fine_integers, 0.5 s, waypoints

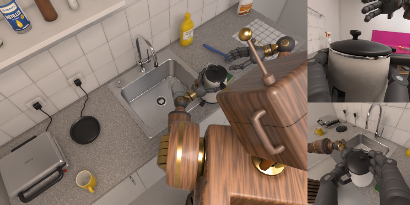R 647 10 1245, -5 87 -50, 100 6 0, 55, tips 0 -37 152, 23 32 154, 0 36 155, -23 33 154. L 640 81 1109, 68 -73 11, -73 -68 0, 117, tips 0 67 146, 23 -64 147, 0 -67 148, -23 -72 147. Camera -159 215 2133, 51 15 -85, 15 -99 -8
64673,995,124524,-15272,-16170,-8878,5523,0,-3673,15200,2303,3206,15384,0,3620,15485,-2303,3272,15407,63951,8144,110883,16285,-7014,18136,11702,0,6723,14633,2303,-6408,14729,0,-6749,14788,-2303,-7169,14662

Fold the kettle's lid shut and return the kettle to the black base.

61079,-8276,127413,-15278,-15404,-9541,12610,0,-7647,14494,2303,7391,14622,0,7470,14684,-2303,7392,14667,62779,16937,114118,18023,-4558,20336,10249,0,3356,15017,2303,-4559,14956,0,-5028,15158,-2303,-5822,15086
